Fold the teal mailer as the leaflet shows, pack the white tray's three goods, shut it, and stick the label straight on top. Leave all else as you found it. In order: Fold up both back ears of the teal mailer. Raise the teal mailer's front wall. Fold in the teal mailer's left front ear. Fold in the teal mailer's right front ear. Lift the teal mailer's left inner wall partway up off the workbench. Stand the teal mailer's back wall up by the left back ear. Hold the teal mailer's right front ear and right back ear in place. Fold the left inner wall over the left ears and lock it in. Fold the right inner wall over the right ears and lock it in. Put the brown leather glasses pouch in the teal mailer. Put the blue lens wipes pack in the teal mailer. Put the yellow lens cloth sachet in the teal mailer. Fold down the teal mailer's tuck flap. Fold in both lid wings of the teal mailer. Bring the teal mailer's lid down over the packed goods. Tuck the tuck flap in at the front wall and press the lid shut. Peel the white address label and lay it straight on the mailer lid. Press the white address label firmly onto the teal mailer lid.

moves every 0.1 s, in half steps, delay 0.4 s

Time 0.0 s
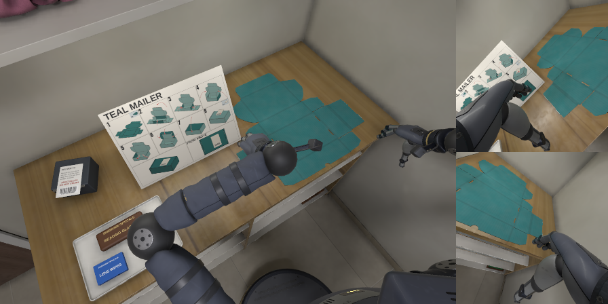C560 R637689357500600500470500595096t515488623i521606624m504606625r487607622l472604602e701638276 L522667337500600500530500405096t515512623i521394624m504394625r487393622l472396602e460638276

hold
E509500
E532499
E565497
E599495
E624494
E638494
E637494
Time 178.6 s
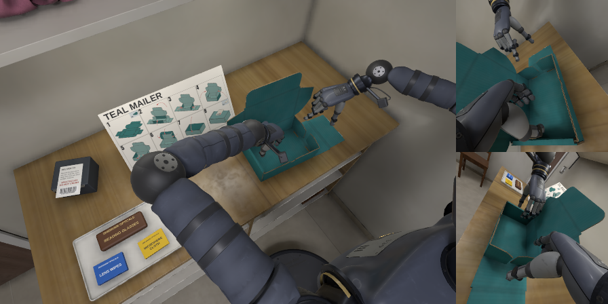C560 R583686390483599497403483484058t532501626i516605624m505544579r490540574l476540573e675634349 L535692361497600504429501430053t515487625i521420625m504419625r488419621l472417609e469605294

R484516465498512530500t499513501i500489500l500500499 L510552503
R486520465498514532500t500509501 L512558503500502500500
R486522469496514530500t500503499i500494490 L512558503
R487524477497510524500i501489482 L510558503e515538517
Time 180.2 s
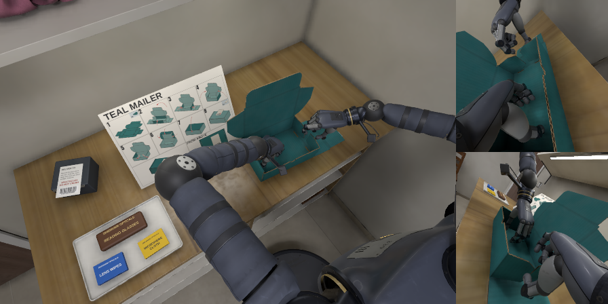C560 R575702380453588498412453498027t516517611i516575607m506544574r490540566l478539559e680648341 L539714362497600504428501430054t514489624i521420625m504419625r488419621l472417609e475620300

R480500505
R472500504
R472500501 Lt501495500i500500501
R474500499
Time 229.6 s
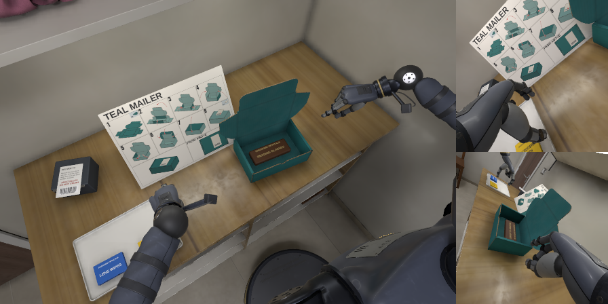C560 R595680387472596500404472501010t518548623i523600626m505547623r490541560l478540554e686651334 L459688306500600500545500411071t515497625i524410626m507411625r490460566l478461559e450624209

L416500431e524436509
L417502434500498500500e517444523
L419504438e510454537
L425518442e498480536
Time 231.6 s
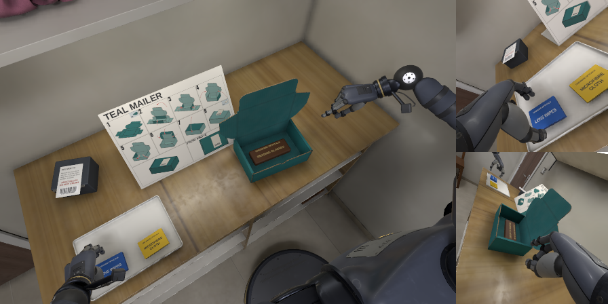C560 R595680387472596500404472501010t518548623i523600626m505547623r490541560l478540554e686651334 L410700268500600500549500413071t515497625i524410626m507411625r490460566l478461559e454588216

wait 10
L500524502500496500500
L498544502
L498546500500496500500
L498538500
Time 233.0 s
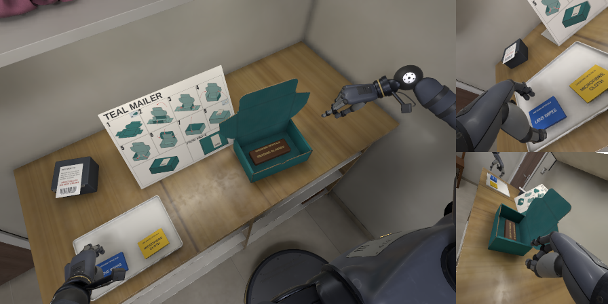C560 R595680387472596500404472501010t518548623i523600626m505547623r490541560l478540554e686651334 L410700268500600500549500413071t515497625i524410626m507411625r490460566l478461559e454588216

L500532502
L502528500
L500518500
hold
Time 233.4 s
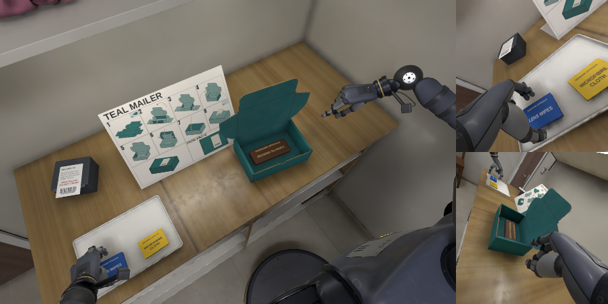C560 R595680387472596500404472501010t518548623i523600626m505547623r490541560l478540554e686651334 L410708268500600500551500414071t515497625i524410626m507411625r490460566l478461559e452595213

hold
hold
Lm499499500
hold
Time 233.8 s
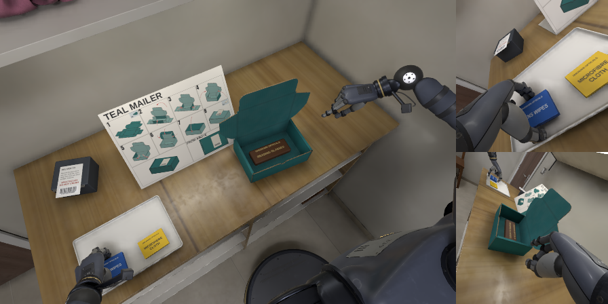C560 R595680387472596500404472501010t518548623i523600626m505547623r490541560l478540554e686651334 L409713268500600500551500414071t515497625i524410626m507411625r490460566l478461559e451602211

L502500498
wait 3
Lm500501500
Lm501501500
hold
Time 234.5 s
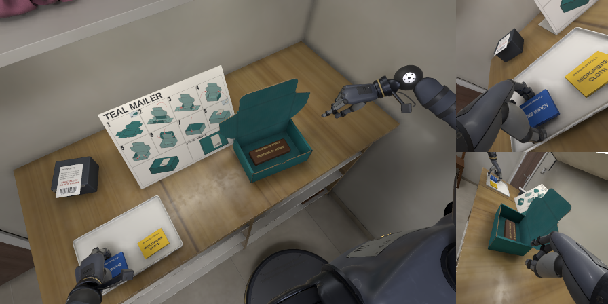C560 R595680387472596500404472501010t518548623i523600626m505547623r490541560l478540554e686651334 L410713268500600500551500414071t515497625i524410626m506410625r490460566l478461559e451602211

Lt500496500i500504500m500505500
Lm500505500
Lt500496500i500504500m500505500
Lt499496500i500504500m500505500
Lt499496500i500504500m500505500
Lt500496500i500504500m500505500
Lt500496500i500505500m500505500
Lt500501500i500505500m500500501
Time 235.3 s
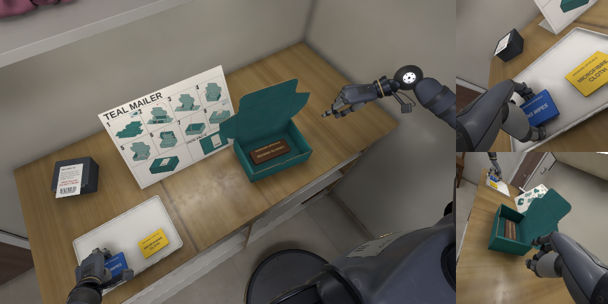C560 R595680387472596500404472501010t518548623i523600626m505547623r490541560l478540554e686651334 L410713268500600500551500414063t516493625i524414626m506415625r490460566l478461559e451602211

Li500505500m500499500
Lt500498500i500501500m500501500
Lt501491499i500501499m500504499r500500499l501500499
Lt501485499i499503499m500506499r500500497l501500497
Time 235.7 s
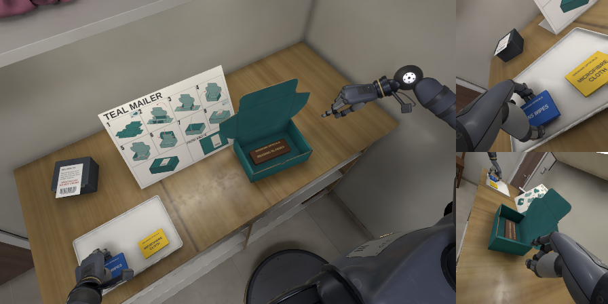C560 R595680387472596500404472501010t518548623i523600626m505547623r490541560l478540554e686651334 L410713268500600500551500414056t515490625i524419626m506419625r490460566l478461559e451602211

Lt501485499i499505500m500506499
Li499508500m500508499r500500497
Lr500500497l501500497
hold
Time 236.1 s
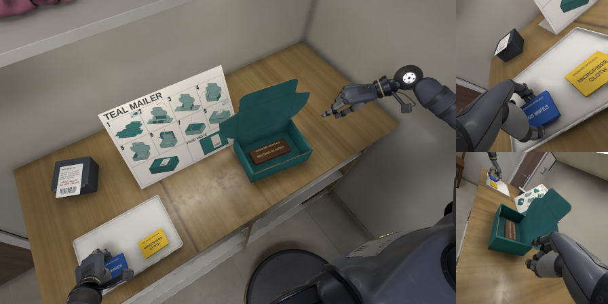C560 R595680387472596500404472501010t518548623i523600626m505547623r490541560l478540554e686651334 L410713268500600500551500414055t515489624i524420625m506420625r490460565l479461559e451602211

Lt500487499r500500497
Lr500500497l500500498
hold
hold
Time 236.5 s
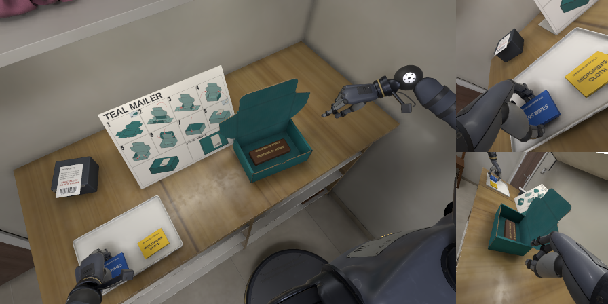C560 R595680387472596500404472501010t518548623i523600626m505547623r490541560l478540554e686651334 L410713268500600500551500414053t515488624i524421626m506420625r490460561l479461555e451602211

Lr499499498l500499499
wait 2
L502458500
L502416500r500499499l500499499
L504398504
L512408509
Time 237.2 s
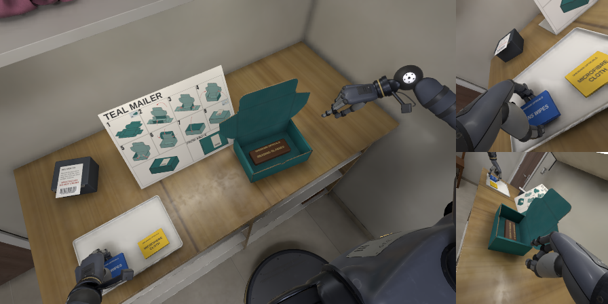C560 R595680387472596500404472501010t518548623i523600626m505547623r490541560l478540554e686651334 L410713268500600500551500414053t515488625i524421626m506421625r490459557l479460552e451602211

L527428519500502500500
L544454534r500498499l500499500
L563478549
L579494560500502498500
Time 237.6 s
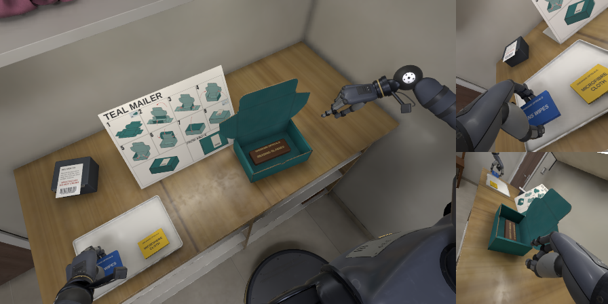C560 R595680387473596500404473501010t518548623i523600626m505547623r490541560l478540554e686651334 L410699268500600500551500414053t515488625i524421626m506421625r490459557l478459551e455587214

L589502565
L589504567500504500500
L586502569
L587502567500502500500
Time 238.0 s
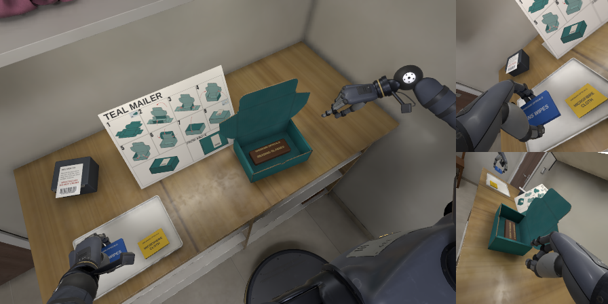C560 R595680387473596500404473501010t518548623i523600626m505547623r490541560l478540554e686651334 L419688275499600500550500414053t515488625i524421626m506421625r490457556l478458551e459578213

L589504567500502500500
L589504567500502500500
L587504567500502500500
L585504565500502500500
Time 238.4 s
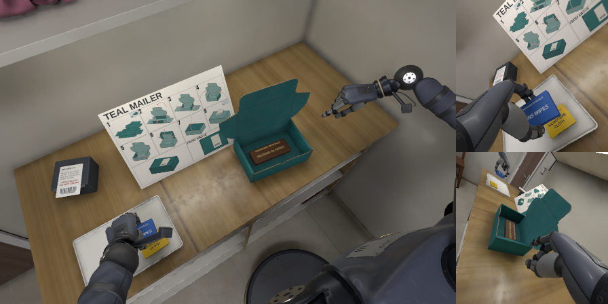C560 R595680387472596500404472501010t518548623i523600626m505547623r490541560l478540554e686651334 L438689290500600500548500413053t515488625i524421626m506421625r490457556l478458551e457592205

L585502565500502500500
L587502567500502500500
L589502567500502500500
L591504567500504500500
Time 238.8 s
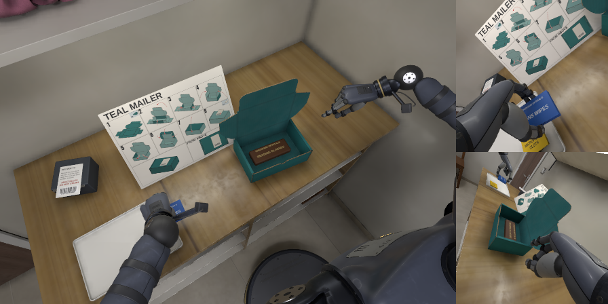C560 R595680387472596500404472501010t518548623i523600626m505547623r490541560l478540554e686651334 L458689305500600500547500412053t515488625i524421626m506421625r490457556l478458551e451615208

L589504567
L589502567500502500500
L589502567500502500500
L589502567
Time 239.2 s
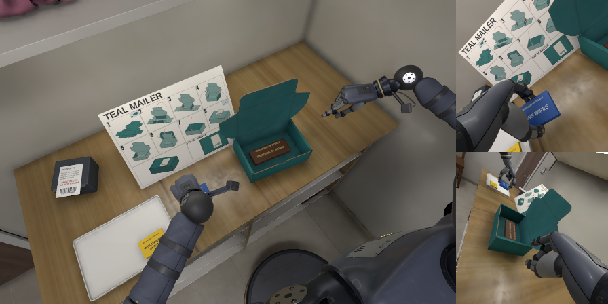C560 R595680387473596500404473501010t518548623i523600626m505547623r490541560l478540554e686651334 L476690319500600500546500411053t515488625i524421626m506421625r490457556l478458551e453650223

L589504567500502500500
L587502567500504500500
L587502565e557514591
L587502565e561506587
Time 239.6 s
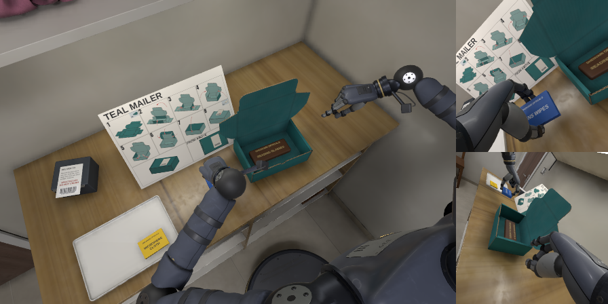C560 R595680387473596500404473501010t518548623i523600626m505547623r490541560l478540554e686651334 L495690333500600500544500410053t515488625i524421626m506421625r490457556l478458551e463667248

L587502567502502500500e566504582
L587502567e570500576
L587502565500504498500e572494570
L589502565e575488566
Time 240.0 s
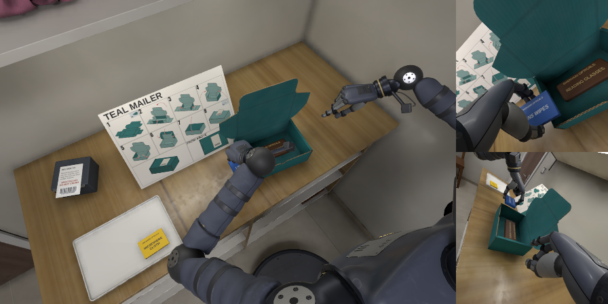C560 R595680387473596500404473501010t518548623i523600626m505547623r490541560l478540554e686651334 L514691348499600500542500409053t515488625i524421626m506421625r490457556l478458551e476673269

L587502565502502500500
L581502560502502500500
L550500539
L515500513
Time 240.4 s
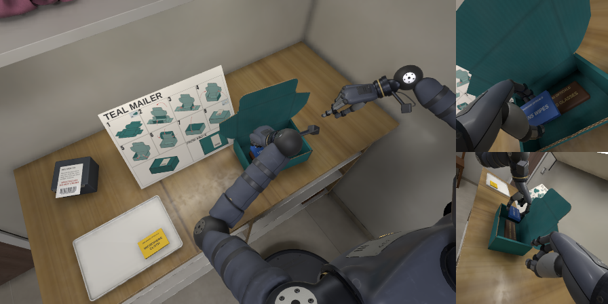C560 R595680387473596500404473501010t518548623i523600626m505547623r490541560l478540554e686651334 L533691363500600500541500409053t515488625i524421626m506421625r490457556l478458551e491673286

hold
hold
hold
hold
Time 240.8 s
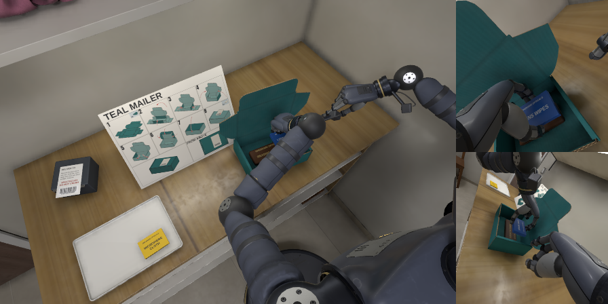C560 R595680387472596500404472501010t518548623i523600626m505547623r490541560l478540554e686651334 L550692375499600499540500408053t515488625i524421626m506421625r490457556l478458551e505670297

hold
hold
hold
hold
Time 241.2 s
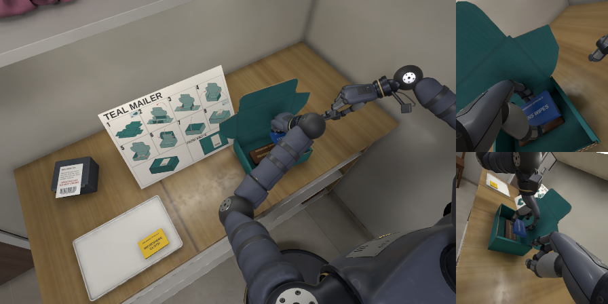C560 R595680387473596500404473501010t518548623i523600626m505547623r490541560l478540554e686651334 L549692375500600500540500408053t515488625i524421626m506421625r490457556l478458551e505670297

hold
hold
hold
hold
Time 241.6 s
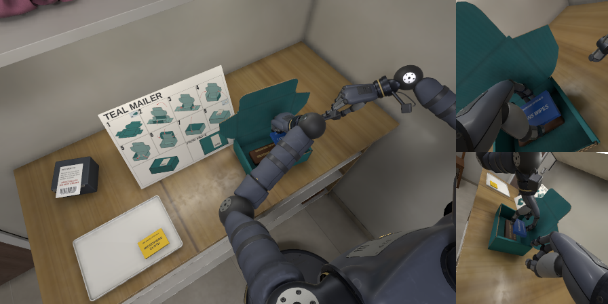C560 R595680387472596500404472501010t518548623i523600626m505547623r490541560l478540554e686651334 L549692375500600500540500408053t515488625i524421626m506421625r490457556l478458551e505670297

hold
hold
hold
hold
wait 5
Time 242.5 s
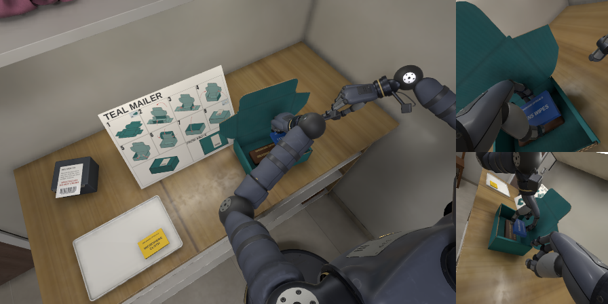C560 R595680387472596500404472501010t518548623i523600626m505547623r490541560l478540554e686651334 L549692375500600500540500408053t515488625i524421626m506421625r490457556l478458551e505670297

L500524500
L500550500
L500562498
L500556498
L500546498
L500530500e496506494
L500516500
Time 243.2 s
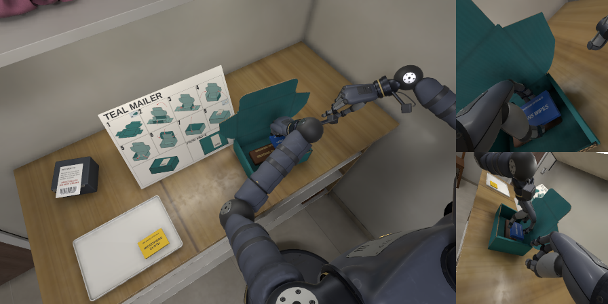C560 R595680387472596500404472501010t518548623i523600626m505547623r490541560l478540554e686651334 L549699375500600500540500408053t515488625i524421626m506421625r490457556l478458551e505672295

hold
hold
hold
hold
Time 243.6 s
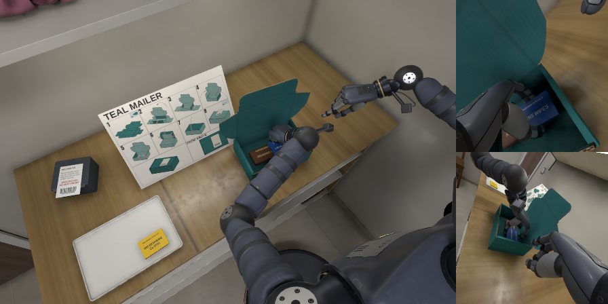C560 R595680387472596500404472501010t518548623i523600626m505547623r490541560l478540554e686651334 L549708375500600500540500408053t515488625i524421626m506421625r490457556l478458551e506675293

hold
hold
hold
hold
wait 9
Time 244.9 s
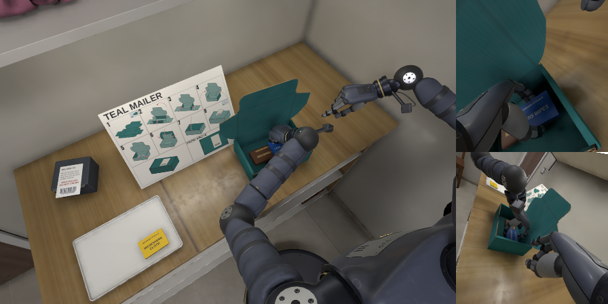C560 R595680387472596500404472501010t518548623i523600626m505547623r490541560l478540554e686651334 L549708375500600500540500408053t515488625i524421626m506421625r490457556l478458551e505675293

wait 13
Lt500493499i500503499m499504499
L500498500t501500500i500501500m500501500
L500496500t500502500i500498500m500498500
L500490500t500502500i500497500m500497500
L500462498t500503500i500496500m500496500
L498432498t500507500i500491500m500492500r500501502l500501501
L494416496t500505500m500492500r500504504l500500503
L485420487r500501505l500501503
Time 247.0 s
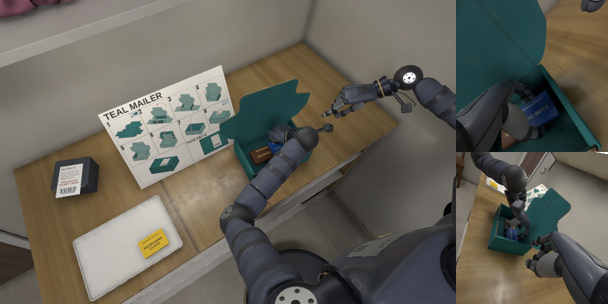C560 R595680387472596500404472501010t518548623i523600626m505547623r490541560l478540554e686651334 L549708375500600500540500408056t515491624i524420626m506420626r490457556l478458551e506675293

L460448468500498500500r500501503l501502506e462488492
L437478449500496500500r500500506e438500469
L421494438500496500500l500500503e416494455
L417498434498496500500r500501505l500500502e415494447
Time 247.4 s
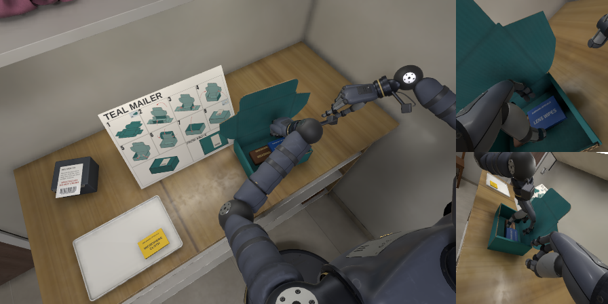C560 R595680387472596500404472501010t518548623i523600626m505547623r490541560l478540554e686651334 L549695374500600500540500408069t515496625i524412626m506412626r490458557l478459552e505672296

L417500436498496500500r500500502e423500438
L419502436498496500500l501501502e432504430
L419500436500496500500e436500426
L419500434500496500500e438494421
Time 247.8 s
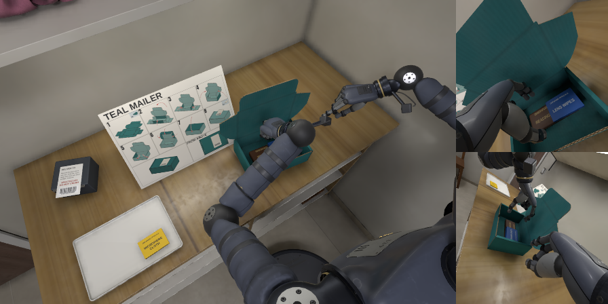C560 R595680387472596500404472501010t518548623i523600626m505547623r490541560l478540554e686651334 L537688365500600501542501409072t515497624i524410626m506410626r490460564l478460558e492670290

L419500434498496500500
L417498436498496500500
L419500436500496500500
L419500436500496500500
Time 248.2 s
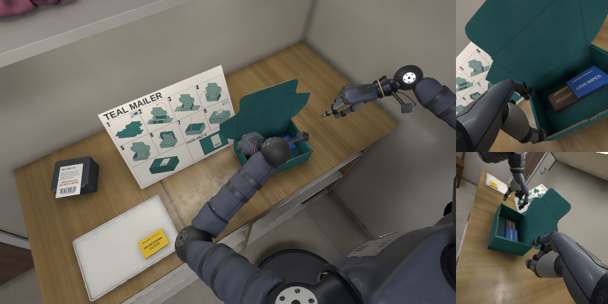C560 R595680387472596500404472501010t518548623i523600626m505547623r490541560l478540554e686651334 L519688351500600501544501410072t515497624i524410626m506410626r490460566l479461559e476670275

L419500434498496502500
L419500436498496502500e454444395
L419500436500494500500e458426392
L419500436
